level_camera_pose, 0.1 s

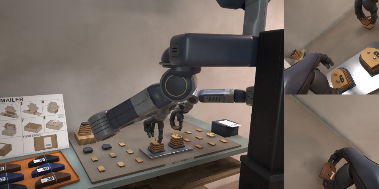R 208 430 1293, -1 100 2, -46 -2 89, 46, tips 15 14 125, 24 76 125, 6 75 125, -10 41 57, -21 40 52. L 70 406 1055, 1 100 3, 47 2 -88, 64, tips 15 -7 124, 24 -87 125, 6 -86 125, -10 -41 60, -22 -40 55. Base. Camera 497, 0 18 98, 100 -1 0
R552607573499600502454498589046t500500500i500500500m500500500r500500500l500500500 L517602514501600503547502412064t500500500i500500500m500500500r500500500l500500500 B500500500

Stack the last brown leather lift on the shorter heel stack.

R549599567499600502454498589031t502523496i499489498m499489497r500501499l500501499 L510599515501600503547502412061t500498500i499502500m500502500r500501503l500500503
